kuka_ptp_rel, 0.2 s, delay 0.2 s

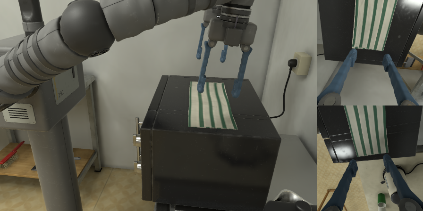R joints 120 21 -105 55 -114 138 -109, 608 -189 1227, -10 0 -99, 99 1 -10, 70. L joints 122 15 -109 54 -105 133 -101, 604 137 1229, -10 0 -100, -100 -1 10, 70. Camera 541 -801 1455, -12 90 -42, 99 14 1

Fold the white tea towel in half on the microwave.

R: PTP_REL {A1 0.93, A2 1.31, A3 0.44, A4 2.72, A5 0.43, A6 0.32, A7 1.44}
L: PTP_REL {A1 0.85, A2 1.13, A3 0.70, A4 2.63, A5 0.39, A6 0.18, A7 1.66}
